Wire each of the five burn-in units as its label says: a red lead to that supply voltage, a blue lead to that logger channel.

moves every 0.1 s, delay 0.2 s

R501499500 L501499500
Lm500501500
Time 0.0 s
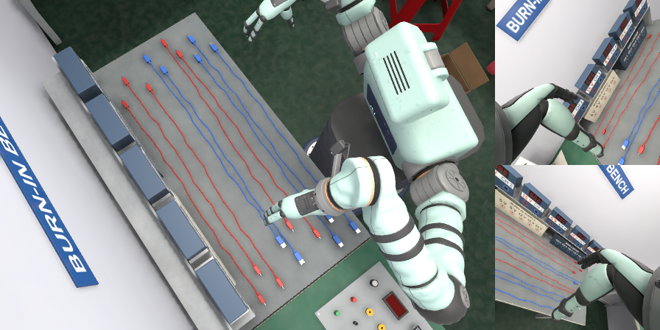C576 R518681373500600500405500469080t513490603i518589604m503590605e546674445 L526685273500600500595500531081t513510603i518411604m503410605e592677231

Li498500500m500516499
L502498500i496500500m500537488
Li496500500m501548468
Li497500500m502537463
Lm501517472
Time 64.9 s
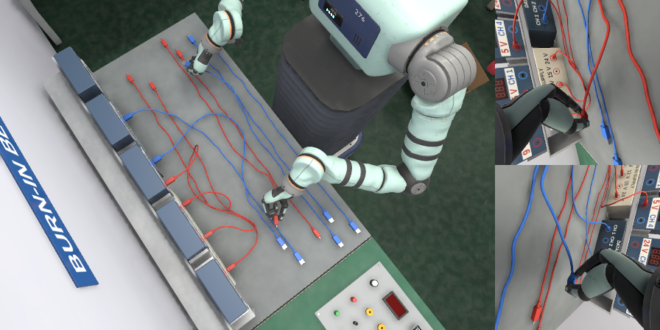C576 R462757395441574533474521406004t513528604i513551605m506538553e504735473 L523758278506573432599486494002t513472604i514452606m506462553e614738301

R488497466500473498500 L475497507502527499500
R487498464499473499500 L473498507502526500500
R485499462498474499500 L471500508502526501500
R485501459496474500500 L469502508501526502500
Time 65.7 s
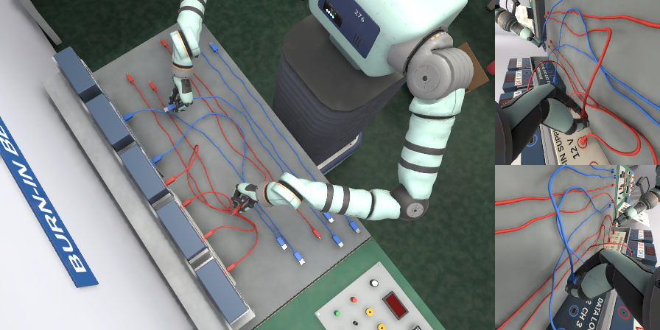C576 R449757359438576480551519416004t513528604i513551605m506538553e480719459 L496758285457575450565487425002t512472604i514452605m506462553e602721283

R480509468482495502500 L467508496500508512500
R481508476486501502500 L473507493500502510500
R485506483491503501500 L480505493500500507500
R489504489495502501500 L486503494500499504500
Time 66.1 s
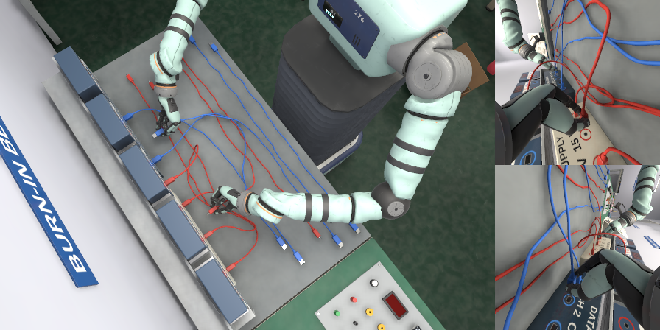C576 R442760343442568456563505423004t513528604i513551605m506538553e478721447 L482760285440569460553496415003t514472604i513452606m506462553e592720284

R494502494 L492501496
R499501498499501500500 L497500499
R501499500
Lt500490497
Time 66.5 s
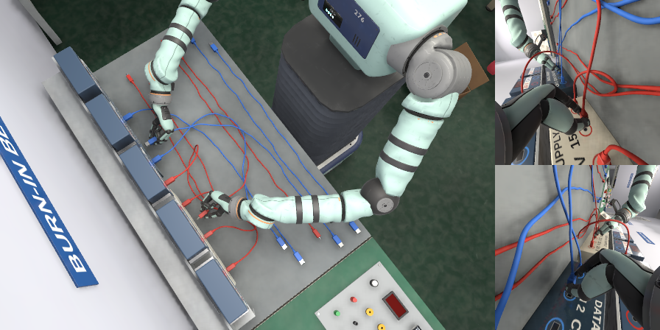C576 R436763337440564452561499421004t513528604i513551605m506538553e479723440 L475762282435565460553500415003t514472604i513452606m506462553e586721286

R501498501500500501500
hold
hold
R498499499501498500500 L499498499499502502500
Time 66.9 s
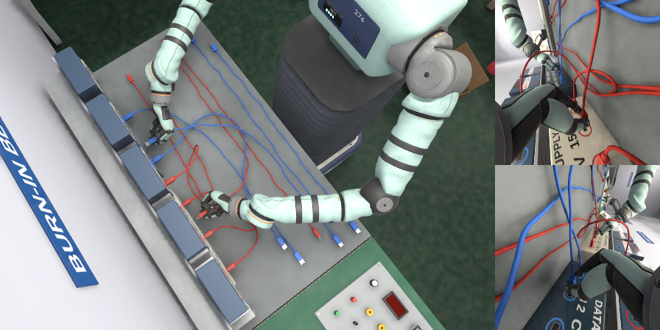C576 R436763337439563452561498421004t513528604i513551605m506538553e480723440 L475762282435564459553500415003t513472604i513452606m506462553e586721286

R496498498501496501500 L497498497498504503500
R497498498 L497498496
R498499499 L497498497
R497498499 L497498498
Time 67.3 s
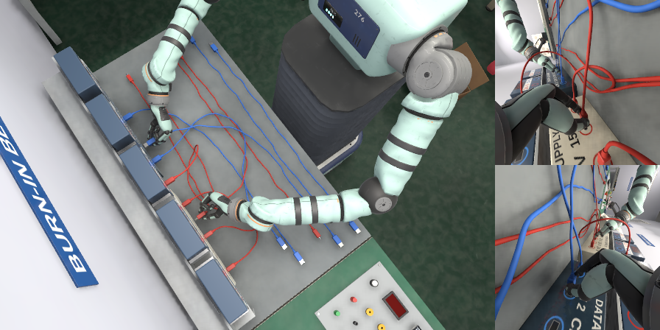C576 R435763337440563451564500423004t513528604i513551605m506538553e479722439 L473762282432562461550500414002t513472604i513452606m506462553e585721287

R497498498 L498498499
L499498499
hold
hold
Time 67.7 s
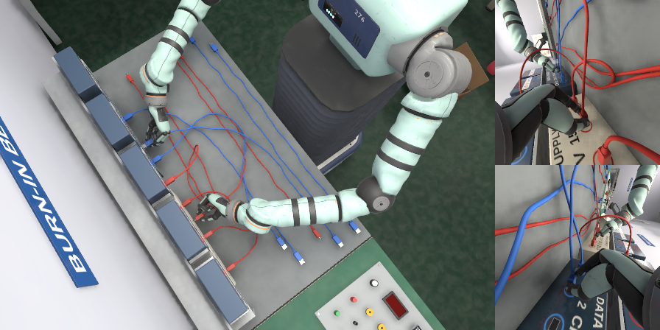C576 R434763336440563450564500423004t513528604i513551605m506538553e479722437 L472762280432562461550500413002t513472604i513452606m506462553e583721287

R499498499t501510497i502489496 L498499500t501488496i502513495m500501501
R497498498t502519493i504480492m500499501 L497500499t502478491i504522490
R496499498t503528486i506472485 L497500498t503470485i506530483
R495500498 L497499497t503470485
